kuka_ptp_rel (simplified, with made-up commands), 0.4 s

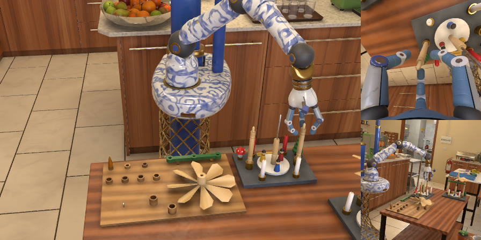R joints -64 44 -33 74 31 60 151, 472 431 168, 7 16 -98, -56 -81 -17, 43, tips 0 -30 147, 25 15 147, -25 15 147. Torso joints 523. Base. Camera 1608 121 901, -84 -7 -53, -8 100 0

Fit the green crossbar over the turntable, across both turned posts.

PTP_REL {A1 1.06, A2 -3.77, A3 -0.19, A4 -3.69, A5 -2.71, A6 5.53, A7 -3.62}
GRIP(69.5)
SET_thumb({thumb_x 0.0, thumb_y -5.9, thumb_z 0.2})
SET_index({index_x 4.7, index_y 3.2, index_z 0.0})
SET_middle({middle_x -4.8, middle_y 2.3, middle_z 0.0})
